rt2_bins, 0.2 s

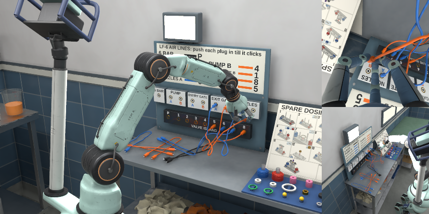R 645 -126 1069, 57 1 -82, 0 100 1, 5, tips 0 -21 145, 4 2 147, -5 2 147. Base. Camera -728 -995 1677, 67 67 -32, 70 -71 -3

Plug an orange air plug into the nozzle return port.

0 146 135 135 127 114 158 174 128 128 128 128 128 128 128 128 128 128 128 128
